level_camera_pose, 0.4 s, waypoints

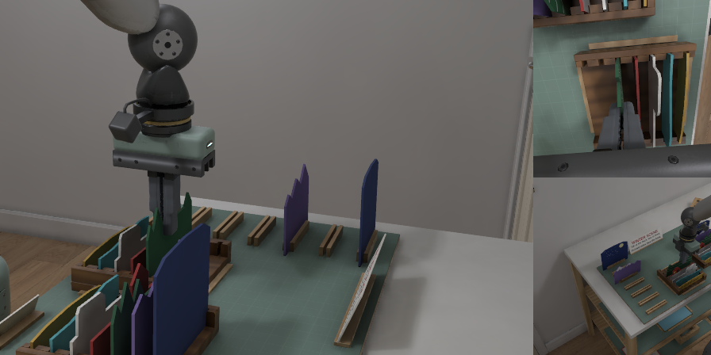R -108 323 887, 2 100 6, -96 0 27, 2. Base. Camera 413, 1 28 96, 100 -5 0
R473581472502600506404500527002 B500500500

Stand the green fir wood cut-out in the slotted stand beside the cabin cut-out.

R474583472499600501404499527000
